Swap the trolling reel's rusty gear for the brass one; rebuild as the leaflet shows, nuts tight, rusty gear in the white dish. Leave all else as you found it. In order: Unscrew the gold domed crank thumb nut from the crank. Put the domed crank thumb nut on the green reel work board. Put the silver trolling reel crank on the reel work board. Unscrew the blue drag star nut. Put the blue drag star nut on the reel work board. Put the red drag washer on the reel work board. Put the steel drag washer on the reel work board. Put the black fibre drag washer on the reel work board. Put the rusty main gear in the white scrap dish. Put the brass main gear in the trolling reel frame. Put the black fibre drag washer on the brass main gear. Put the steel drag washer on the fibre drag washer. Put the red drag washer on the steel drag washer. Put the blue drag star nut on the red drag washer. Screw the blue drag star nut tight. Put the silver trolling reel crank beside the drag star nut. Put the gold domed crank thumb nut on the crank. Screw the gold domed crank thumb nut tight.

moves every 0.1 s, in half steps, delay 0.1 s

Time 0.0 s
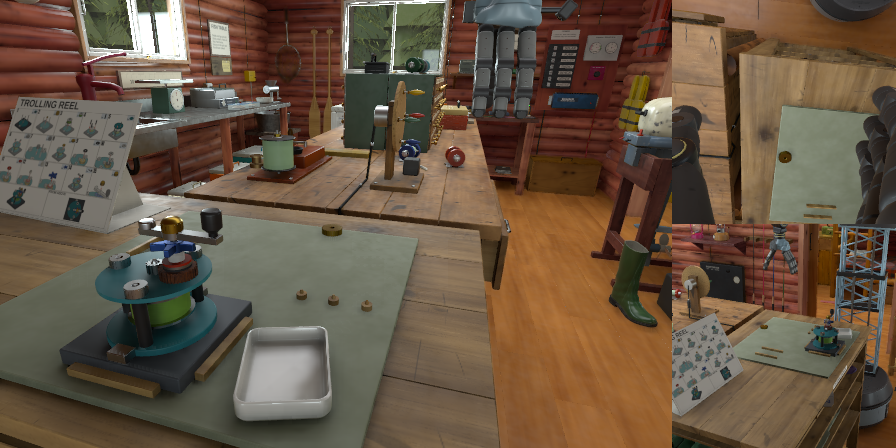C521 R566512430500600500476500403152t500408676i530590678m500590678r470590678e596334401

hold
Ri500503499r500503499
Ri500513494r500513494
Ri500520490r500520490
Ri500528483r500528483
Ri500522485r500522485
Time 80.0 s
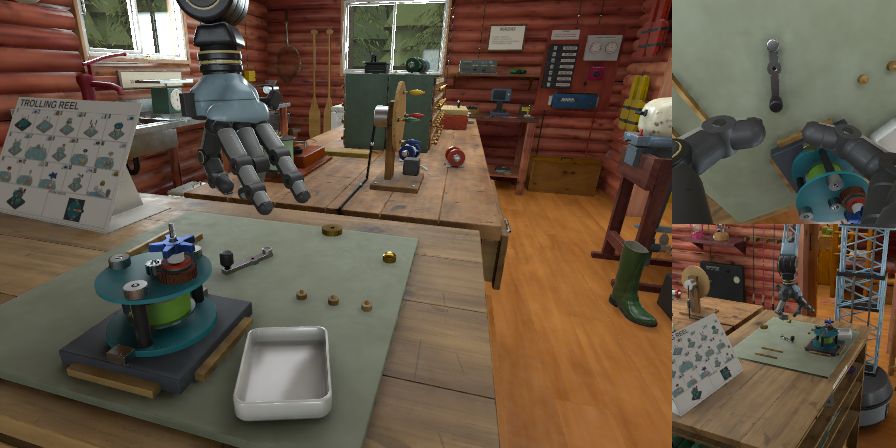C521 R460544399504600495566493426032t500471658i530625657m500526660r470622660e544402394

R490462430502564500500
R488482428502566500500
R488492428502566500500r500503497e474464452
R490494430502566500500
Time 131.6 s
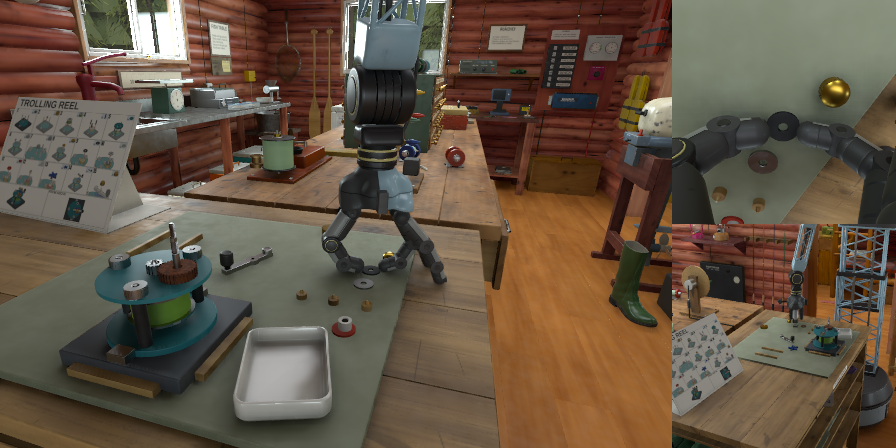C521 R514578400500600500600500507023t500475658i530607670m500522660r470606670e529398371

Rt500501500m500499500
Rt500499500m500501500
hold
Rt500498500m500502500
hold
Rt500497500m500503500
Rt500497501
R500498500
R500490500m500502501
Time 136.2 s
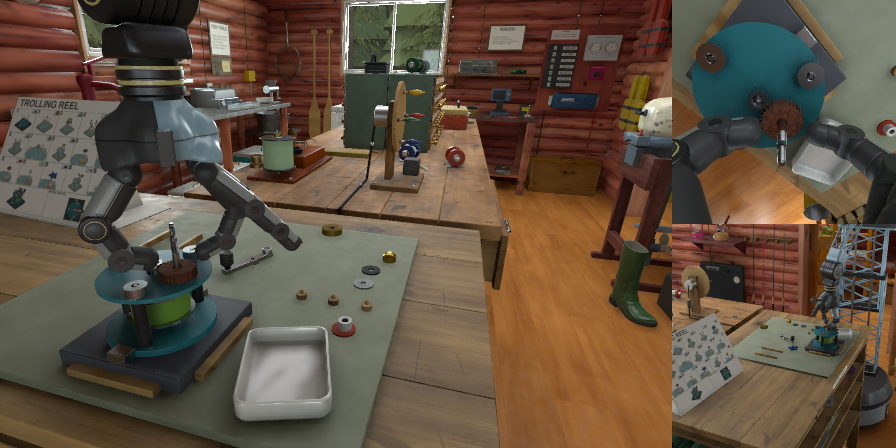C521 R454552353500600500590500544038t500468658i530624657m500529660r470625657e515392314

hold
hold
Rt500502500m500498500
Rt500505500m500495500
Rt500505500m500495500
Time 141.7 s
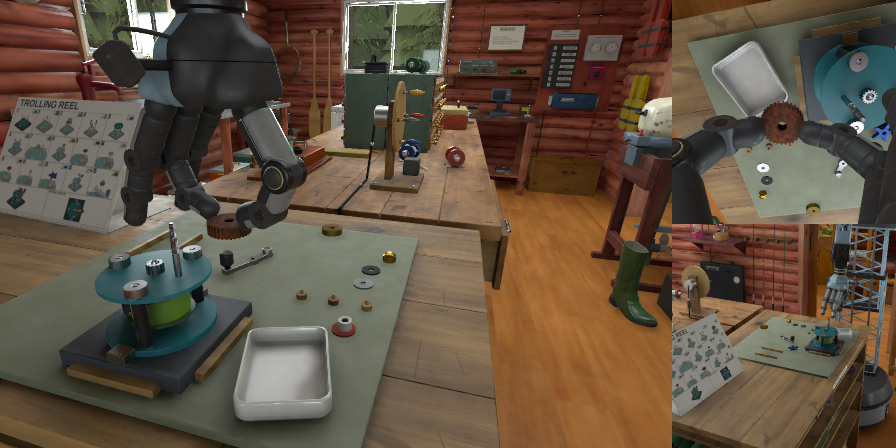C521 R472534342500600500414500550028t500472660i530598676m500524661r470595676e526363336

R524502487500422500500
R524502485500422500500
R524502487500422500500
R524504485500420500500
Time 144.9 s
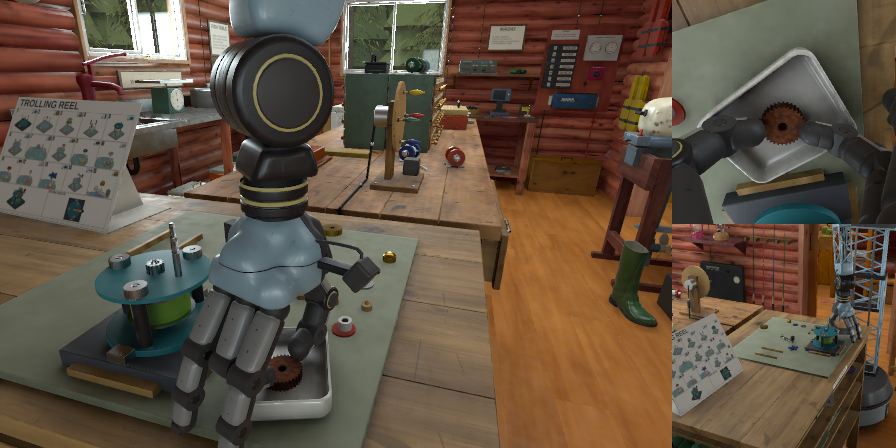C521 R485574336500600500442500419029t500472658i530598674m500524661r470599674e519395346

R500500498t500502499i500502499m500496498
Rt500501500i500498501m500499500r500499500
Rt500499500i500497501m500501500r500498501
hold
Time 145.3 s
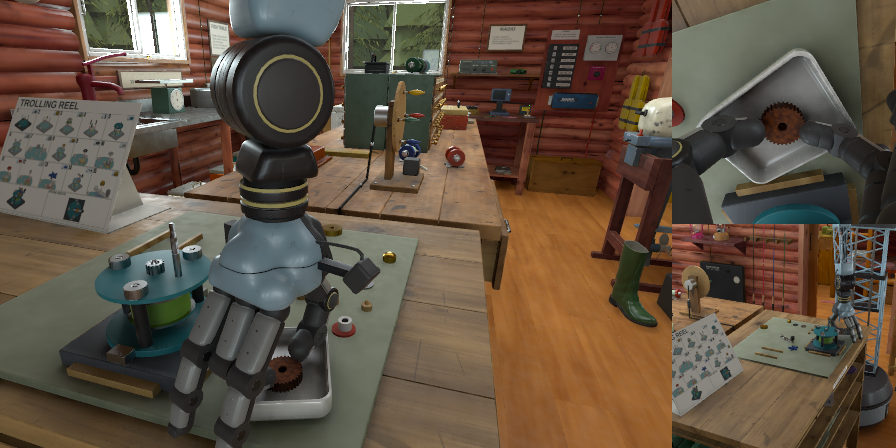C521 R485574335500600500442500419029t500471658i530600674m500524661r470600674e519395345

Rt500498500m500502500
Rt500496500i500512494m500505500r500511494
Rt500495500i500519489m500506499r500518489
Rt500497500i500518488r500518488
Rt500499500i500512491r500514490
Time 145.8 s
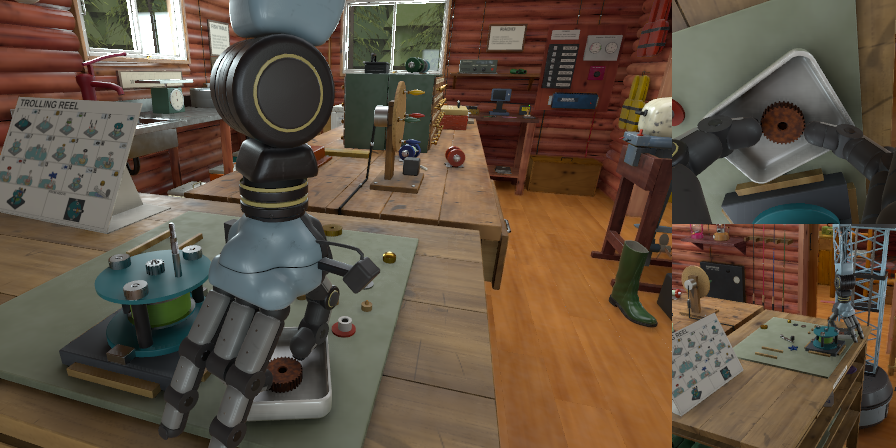C521 R485574335500600500442500419038t500468658i530612667m500529661r470612667e519395345

Ri500509493r500509493
R500498500i500506495r500506495
R500488500i500503497
R502476502t500501500i500502498m500499500
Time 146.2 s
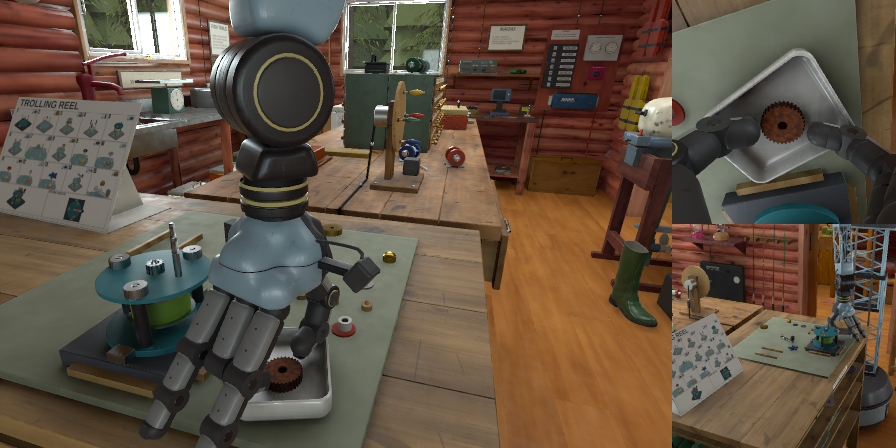C521 R485574335500600500442500419040t500467658i530623658m500531660r470624658e519395345

R502460502i500504496
R502444500r500502498
R500422502
R501408508e529420526
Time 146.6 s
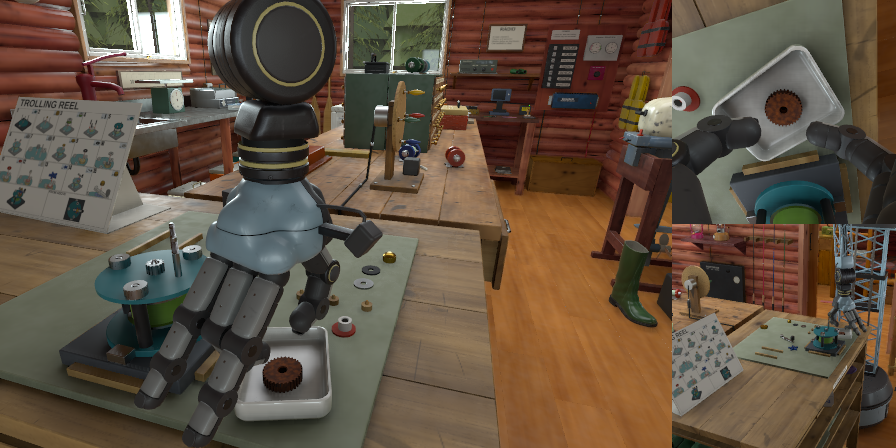C521 R485564336500600500442500419039t500468658i530622660m500530660r470623659e521387346

R503414535500502500500i500503497
R509432564500506500500
R512464590500508498500
R512488603498510498500
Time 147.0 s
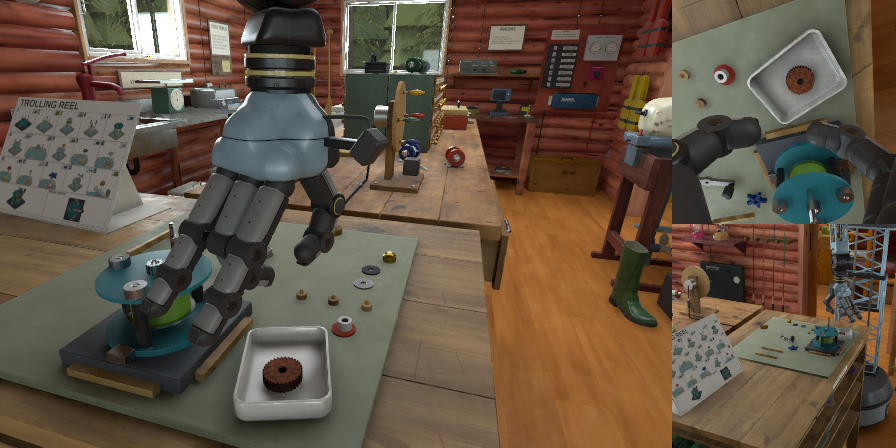C521 R486548345499600500440500420038t500468658i530621660m500530660r470623659e527372353

R514502605498512498500i500503497
R513502607500512500500r500503497
R514502605500510500500
R514502605500510500500i500503497
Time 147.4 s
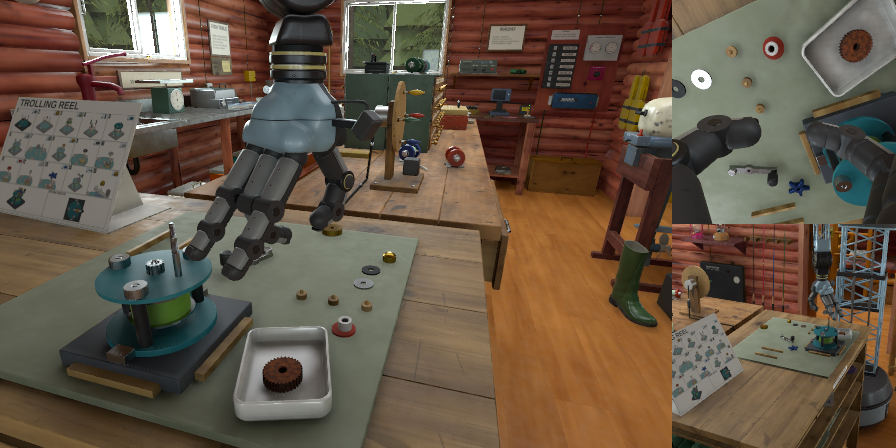C521 R489547367500600500434500425038t500468658i530620661m500530660r470623659e535372370

R513502607500510500500
R516504605500510500500i500503497
R514504605502512500500i500503497
R514502605502512500500i500506495e546520563
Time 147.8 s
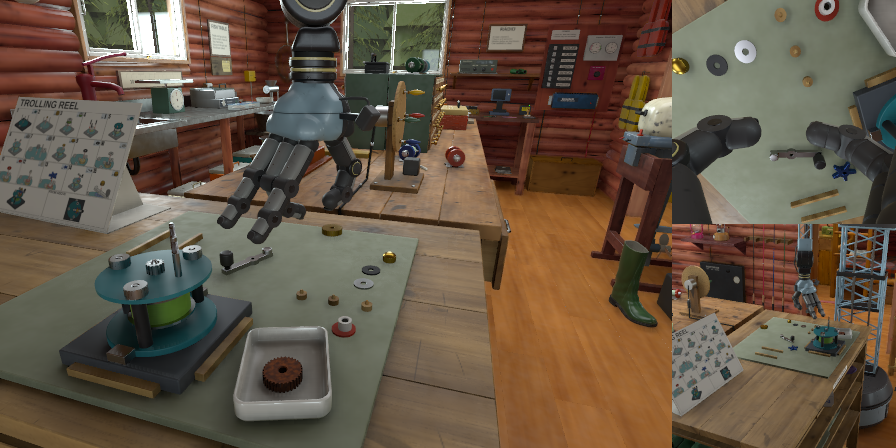C521 R492548389500600499428500430038t500468658i530618663m500530660r470622659e544376385

R514500605500510500500e548522563
R516502605500510500500i500508493e546524559
R514502605502510500500i500503497
R512502603502510502500
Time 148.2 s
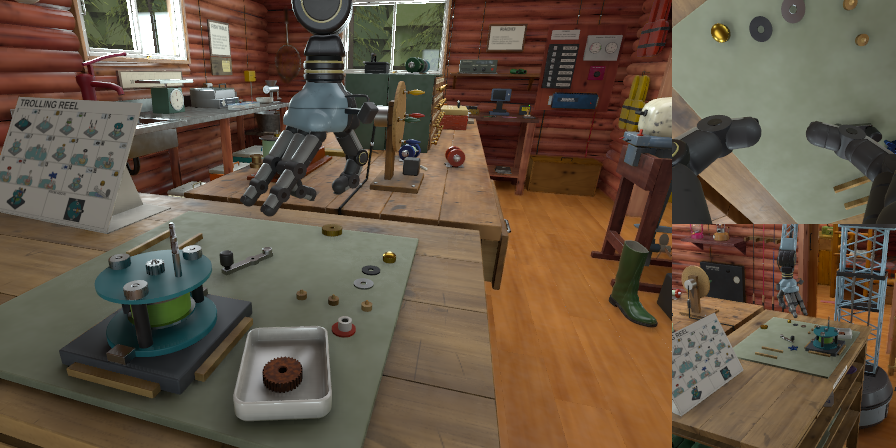C521 R495549412501600500423500436038t500468658i530625657m500530660r470622659e553380399

R514502603500510502500
R514506605500512500500
R513524597500510500500
R509544580502508500500
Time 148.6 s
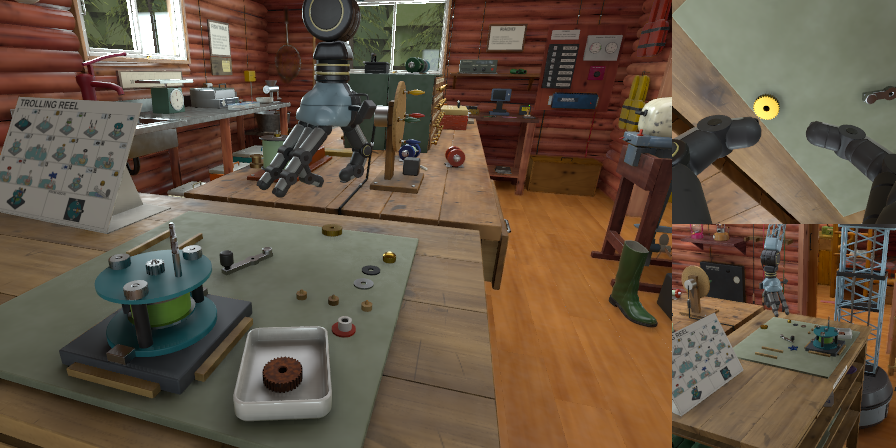C521 R497550433500600499418500443038t500468658i530624657m500530660r470622659e562387409

R507566548
R503574519502502500500
R500562502
R498540498
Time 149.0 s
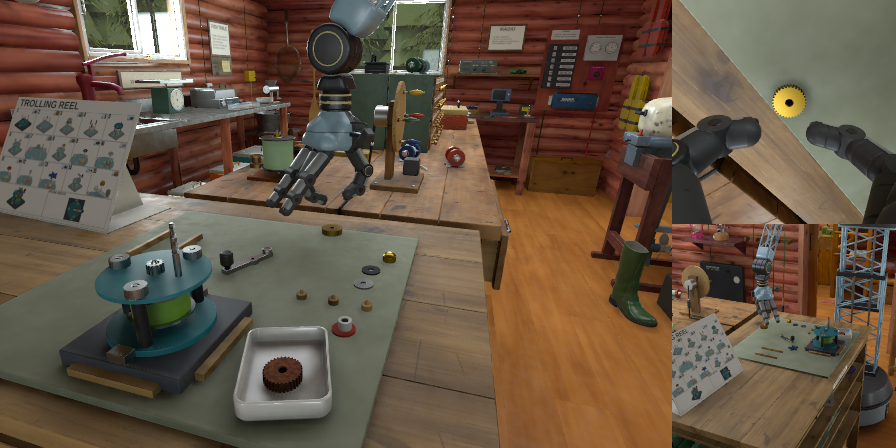C521 R499562442501600499417500445038t500468658i530624657m500530660r470622659e564402413

R500518498
hold
hold
hold
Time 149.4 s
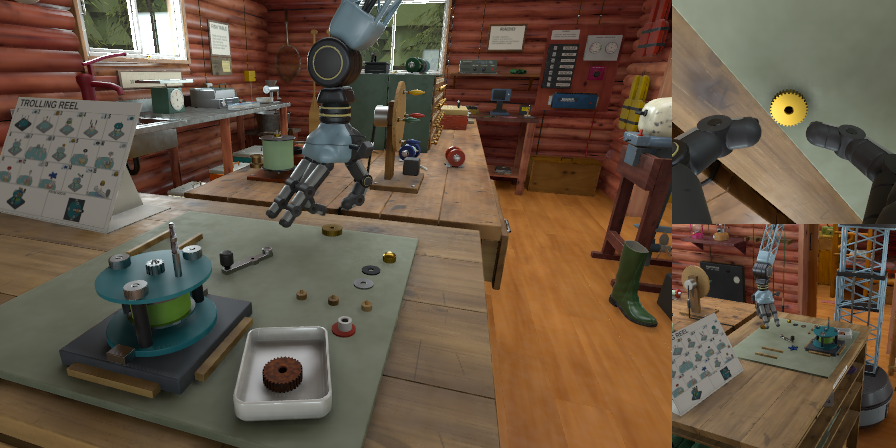C521 R498567442500600500417500445038t500468658i530624657m500530660r470622659e563407412

R496510497
R493522495
R493532495
R495534495
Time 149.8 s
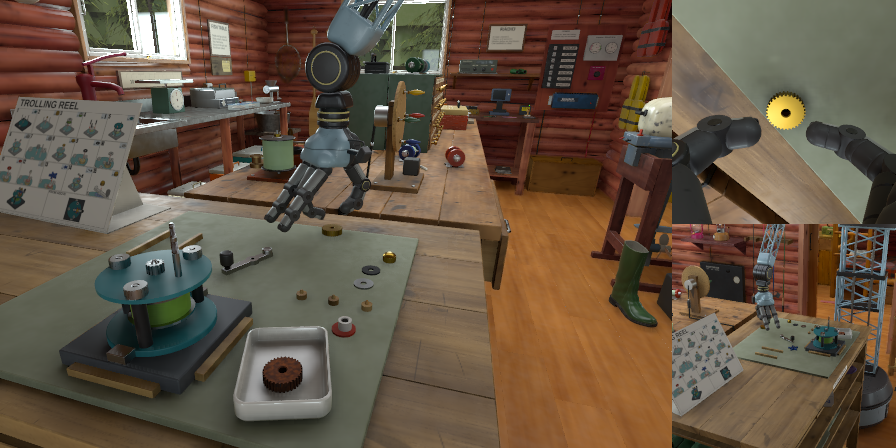C521 R497570442500600500417500445038t500468658i530624657m500530660r470622659e562409412

R498530498
R500524498
R500514500
hold
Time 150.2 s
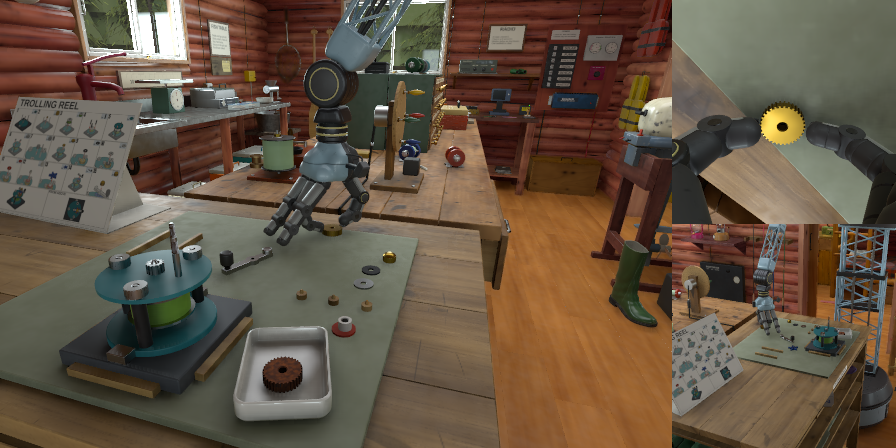C521 R497576441500600500417500445038t500468658i530624657m500530660r470622659e561415411

hold
Rt500502500m500498500r500502498
Rt500505500m500495500
Rm500495500
Rt500504500m500495500
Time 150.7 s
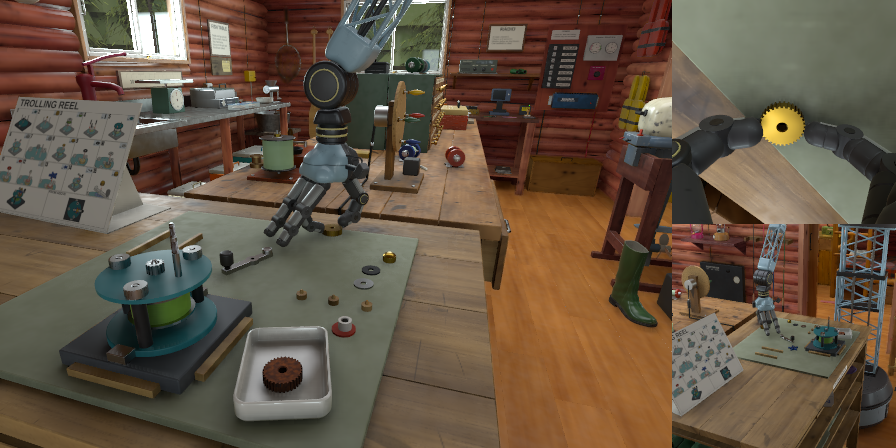C521 R497576441500600500417500445033t500470658i530624657m500527660r470622660e561415411

Rt500498500m500495500
Rt500502498i500499501m500494497
Rt500509495i500494505m500484491r500499500
Rt500509496i500493506m500488494r500497502
Rt500511496i500492506m500486494r500497503
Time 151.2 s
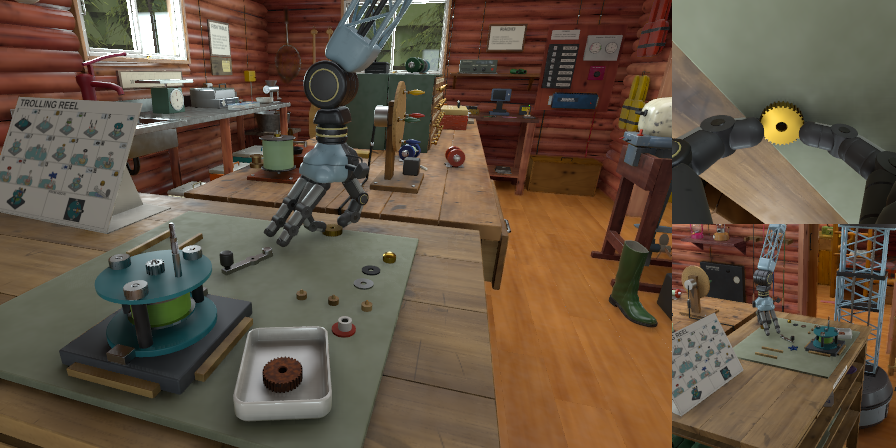C521 R497576441500600500417500445030t500470658i530623658m500523660r470620661e561415411

Rt500511495i500492506m500485493r500499501
Rt500512495i500492506m500484493
Rt500512494i500492505m500483492r500499501
Rt500513494i500493504m500482492r500498501
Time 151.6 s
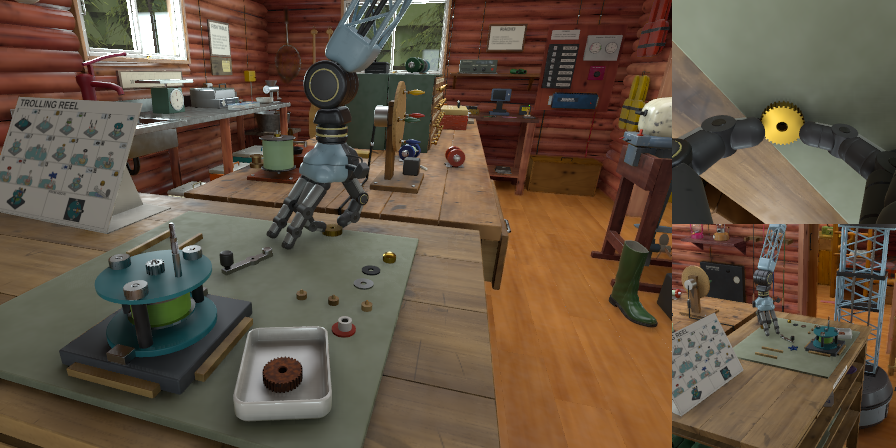C521 R497576441500600500417500445029t500471658i530613666m500524660r470616664e561415411

hold
R500494500i500496502m500481490r500498501
R500486500t500514493i500496503m500480490r500495503e507488505
R500466500m500479489r500493504
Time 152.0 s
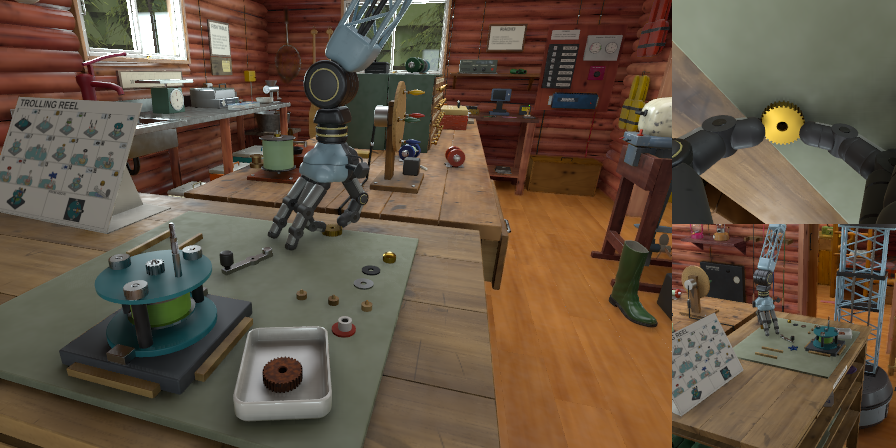C521 R497576441500600500417500445029t500471659i530607669m500524660r470613666e561415411

R500444500t500515492i500497502m500478489r500493504
R498420500m500478488r500493504
R498404498t500516492i500497501m500477488r500494503
R497394495
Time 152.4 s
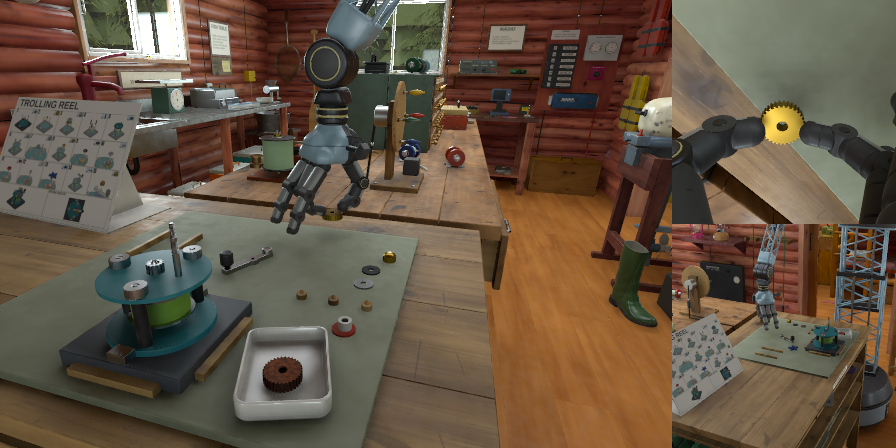C521 R497565441500600500417500445029t500471659i530603672m500524660r470606670e563405412

R494394487t500517491i500498501m500476487r500497502
R485406466498502500500
R472422443t500517490i500498501m500474486r500497502
R462446422500504498500
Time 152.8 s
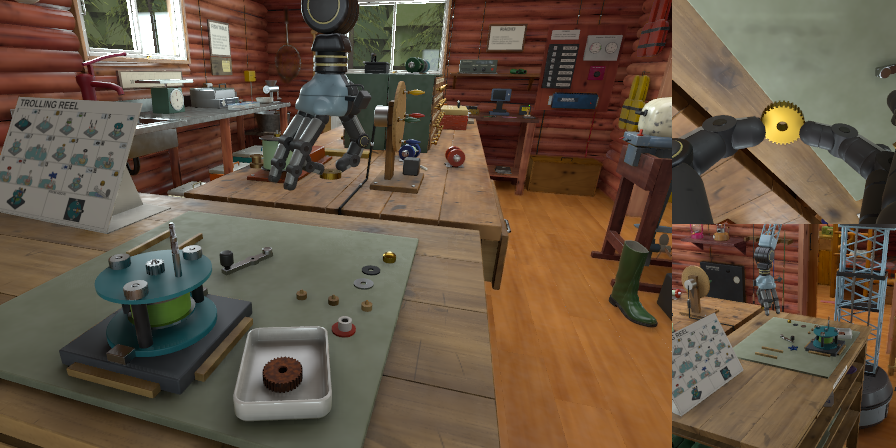C521 R495544438499600500416500445029t500472659i530601673m500524660r470601673e564385410

R456468411500504498500t500518490i500497502m500473485r500497501e462466456
R453486405498504500500
R453494405498504500500t500519489i500497502m500472483r500497501
R453496405500504500500
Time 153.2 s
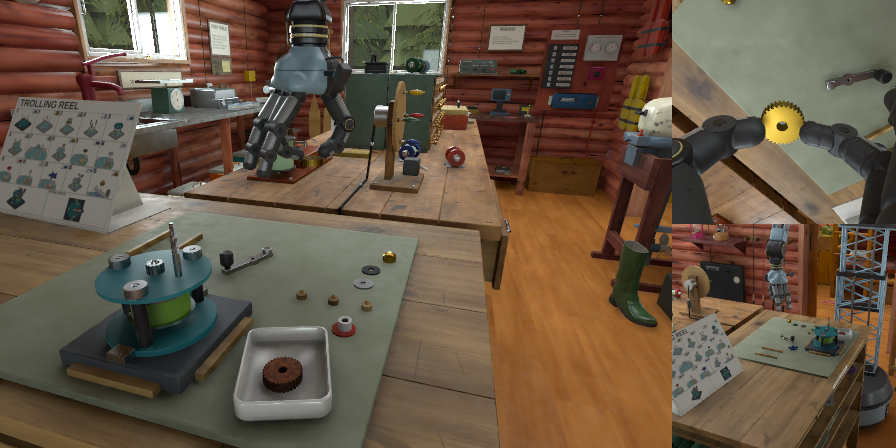C521 R488536423500600500415500447029t500472659i530599674m500524660r470598675e557377401

R451496402500504500500
R451496402i500498501r500498501
R455498403500504500500
R455498405500504500500
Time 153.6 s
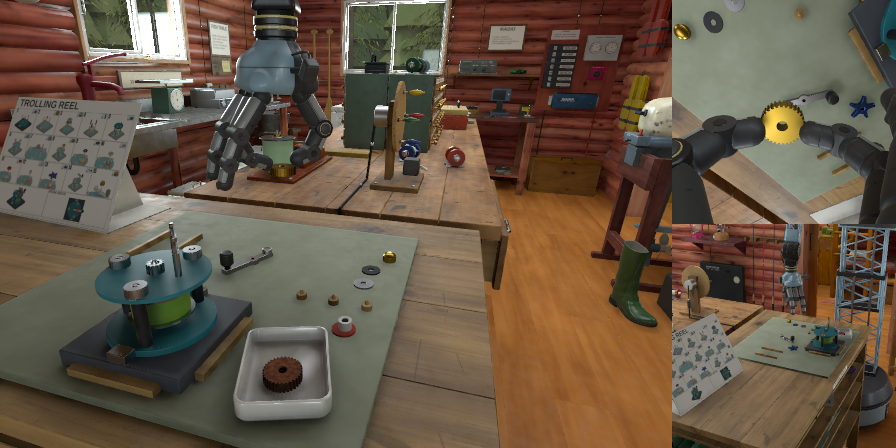C521 R476535400500600500413500450029t500472659i530596676m500524660r470596675e547375389

R453496403498504500500
R453496403498504500500
R455496405500504500500e464502442
R453496405e466504443
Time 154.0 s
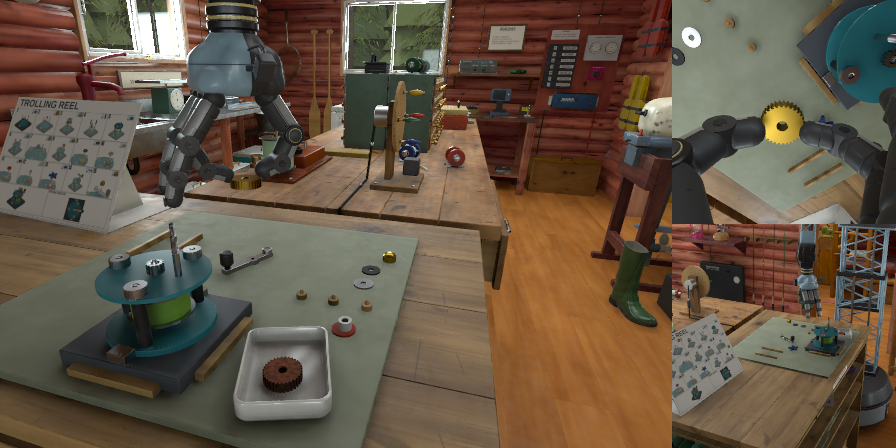C521 R467535379500600500412500453029t500472659i530595676m500524660r470595676e538374376

R453496405500502502500
R456496411500504502500
R462498422
R475502446500502500500
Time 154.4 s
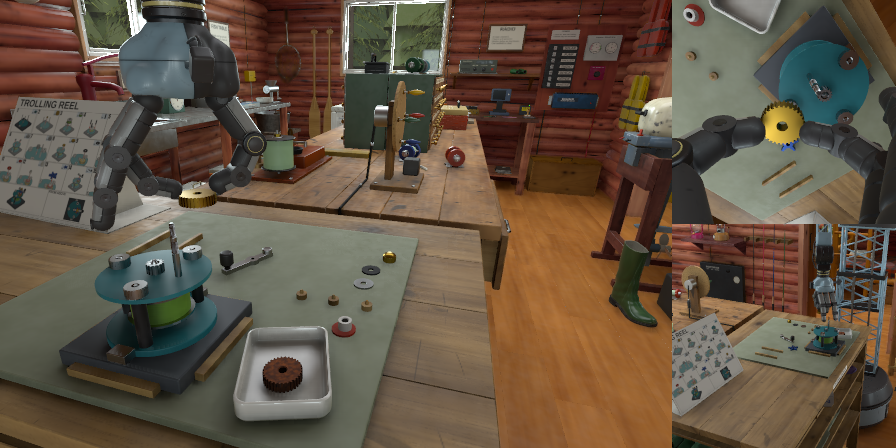C521 R457534360500600500411500455029t500472659i530595676m500524660r470595676e530375363

R486506470
R495504489
hold
hold
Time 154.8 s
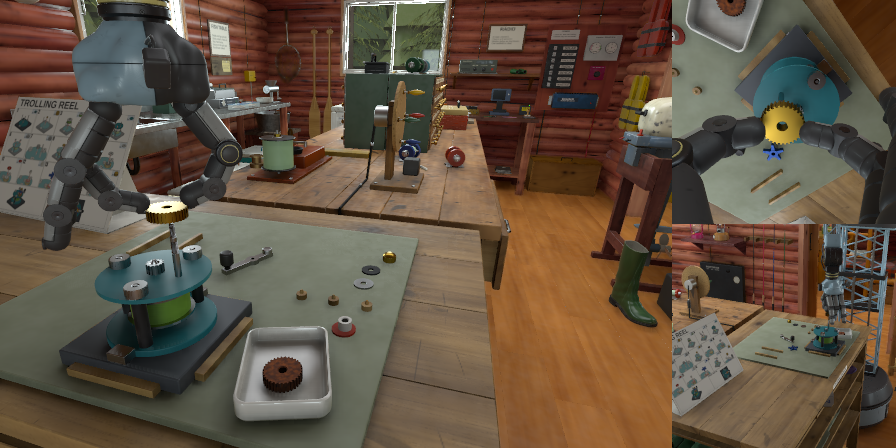C521 R453535351500600500410500456029t500472659i530595676m500524660r470595676e527377358

hold
R499506504
R501514506
R501520504
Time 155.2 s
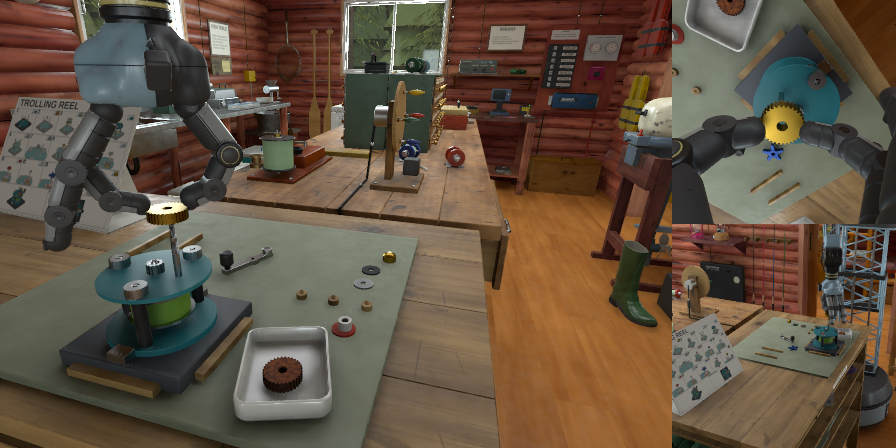C521 R453536352500600500410500456029t500472659i530595676m500524660r470595676e527378358

R500522502
R500524500
R500524500
R500526500
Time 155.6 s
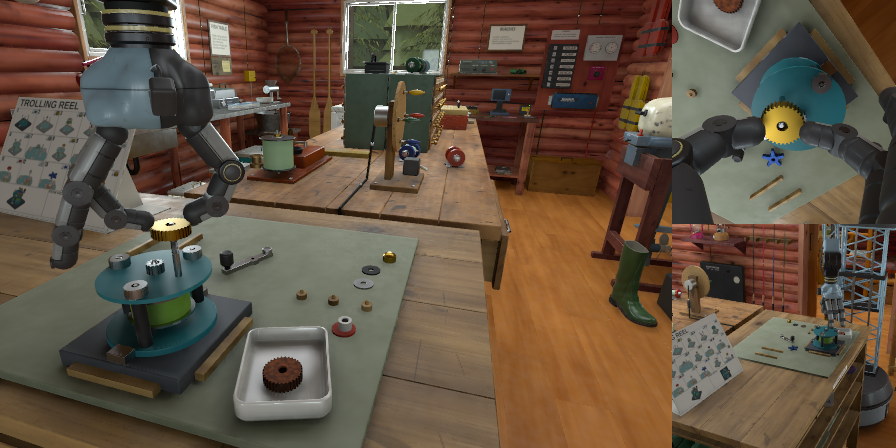C521 R453541352500600500410500456029t500472659i530595676m500524660r470595676e526381358

R500526500
R500526500
R500526500
R500526500
